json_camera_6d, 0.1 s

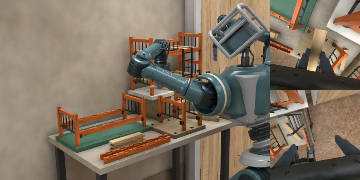R 500 -187 2025, 4 97 22, 79 -16 58, 110. L 134 -20 1818, 4 97 23, 63 -20 75, 29. Base. Camera 1406, -4 -97 -23
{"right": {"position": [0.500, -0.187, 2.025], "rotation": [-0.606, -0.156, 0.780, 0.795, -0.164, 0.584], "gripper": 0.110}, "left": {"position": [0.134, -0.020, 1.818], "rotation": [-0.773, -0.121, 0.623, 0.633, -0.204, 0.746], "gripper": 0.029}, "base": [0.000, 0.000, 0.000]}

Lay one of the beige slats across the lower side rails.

{"right": {"position": [0.500, -0.187, 2.026], "rotation": [-0.605, -0.155, 0.781, 0.795, -0.165, 0.584], "gripper": 0.110}, "left": {"position": [0.082, -0.021, 1.808], "rotation": [-0.748, -0.130, 0.651, 0.663, -0.193, 0.723], "gripper": 0.018}, "base": [0.000, 0.000, 0.000]}
